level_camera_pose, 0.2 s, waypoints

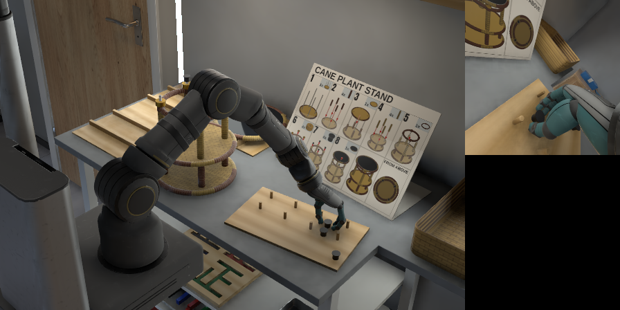R 251 984 1238, 1 100 0, 89 0 -46, 24, tips 12 21 104, 18 56 106, 3 58 106. Base. Camera 1005, 0 53 84, 100 -1 0
R563746559501600500589500454024t500500500i500500500m500500500 B500500500

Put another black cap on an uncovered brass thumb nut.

R563746559501600500589500454015t500504500i500493500m500494500
